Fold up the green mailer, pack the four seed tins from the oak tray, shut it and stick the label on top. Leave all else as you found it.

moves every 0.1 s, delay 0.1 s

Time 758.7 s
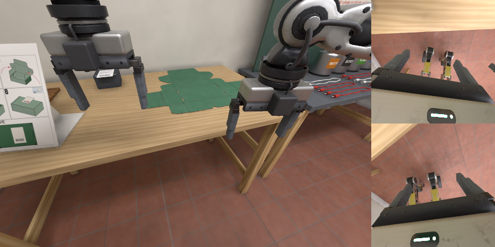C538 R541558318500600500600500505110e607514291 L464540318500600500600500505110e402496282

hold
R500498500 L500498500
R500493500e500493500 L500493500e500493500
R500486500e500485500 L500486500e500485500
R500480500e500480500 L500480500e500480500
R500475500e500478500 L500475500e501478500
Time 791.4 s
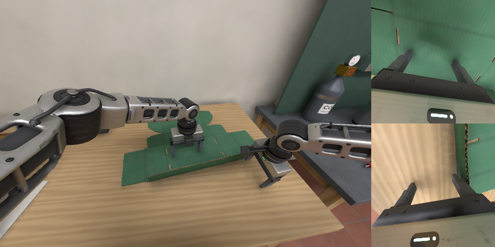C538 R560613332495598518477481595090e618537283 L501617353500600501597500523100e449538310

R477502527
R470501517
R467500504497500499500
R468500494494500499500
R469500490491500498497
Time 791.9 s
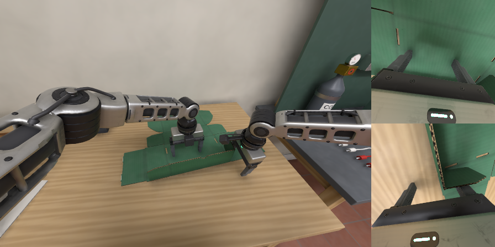C538 R545612338497599514477485596090e607536296 L501616353500600501597500523100e449538310

R469499490490500498480
R472499493490500498500
R477500496492499499468
R484501503
R491502508498500500500
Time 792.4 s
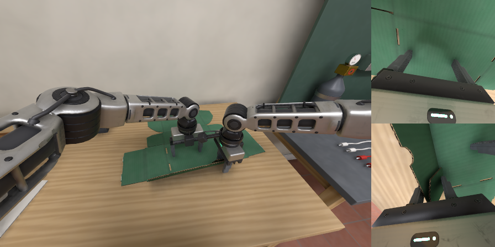C538 R533611334500600501477499597038e596537304 L501616353500600501597500523100e449538309

R495502507
R499503504500500500490
R501502502500500500490
R501503501499500499490
R501503501499500499490
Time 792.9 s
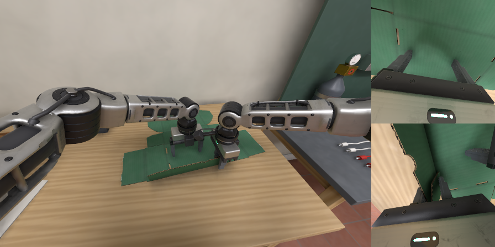C538 R530611337499600501477498597023e594537306 L501616353500600501597500523100e449538309

R502504497498500500493
hold
R503499496497499499527e500496500
R504491496e502492499
R506478498e505486498
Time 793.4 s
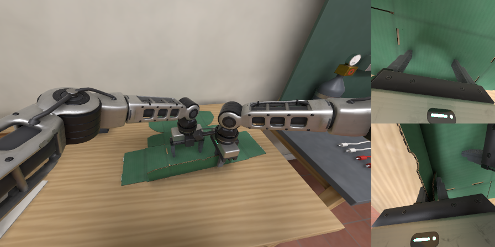C538 R531610336499600501477499597045e594537305 L501617353500600501597500523100e449539309

R507468505
R511467510
R518471515
R525479520
R528487523
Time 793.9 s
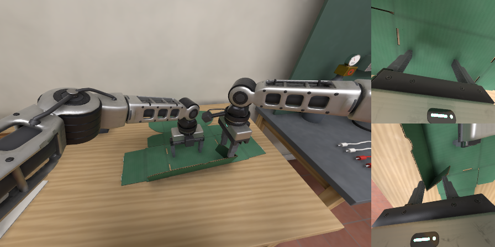C538 R539593342500600500476500597045e599529302 L501617353500600501597500523100e449538310

R523493520
R512498511
hold
hold
hold
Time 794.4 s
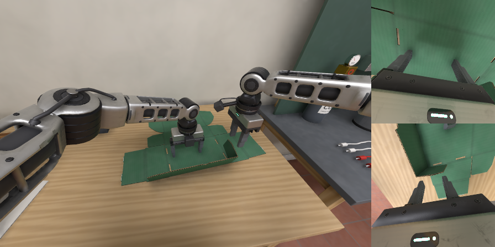C538 R545591346500600500476500597045e600529301 L501617353500600501597500523100e449538310

hold
hold
R499503503
hold
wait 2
R508502507499510500500
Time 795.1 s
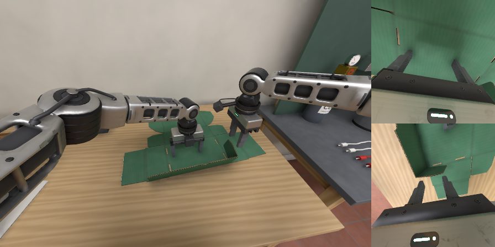C538 R545591347500600500476500597045e600529301 L501617353500600501597500523100e449538310

R517502512499521501500
R523502515499527501500e506497495
R526502517498530501500
R527503518498533501500
R526505518498533501500
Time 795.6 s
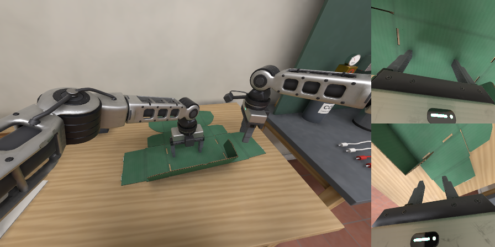C538 R557592354498600498527502596045e603529299 L501617353500600501597500523100e449538310

R524509517499533500500
R522513516499533500525
R520517516498532501500
R518520515498532501500e497506502
R516524514499532501500e497506503
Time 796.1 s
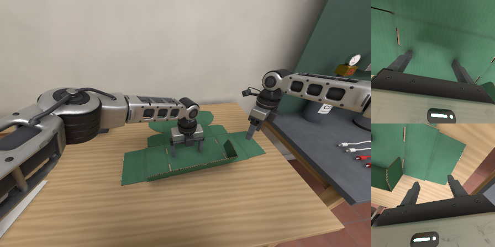C538 R568598362495600498578506563070e602532300 L501617353500600501597500523100e449538309

R515526513499532500500
R513523511499527500500
R509518509499521501500
R505511506499511501500
R501505503500503500500
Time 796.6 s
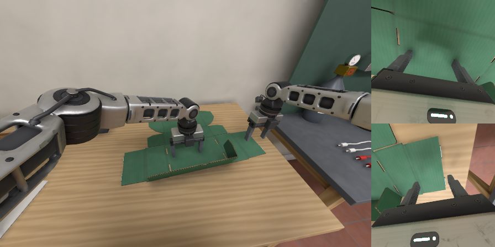C538 R574608366493600498597508523070e600537301 L501617353500600501597500523100e449538309

hold
hold
hold
hold
R501502496499502500500 L499518494499503499500
R501502490499503500500 L499518489499505499500
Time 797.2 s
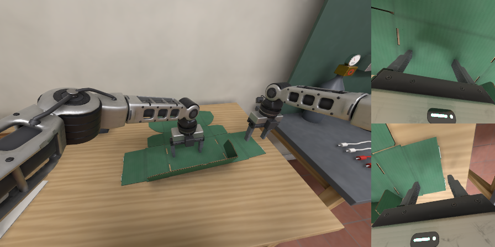C538 R574608365493600499597507522070e601537300 L501617352500600501597500522100e449538309

R501501487500503500500 L498517485499507500500
R501501487500503500500 L499517483498507499500
R501501487500503500500 L499517488498504499500
R501501488500503500500 L499517495
R500501493 L499517496498499499500
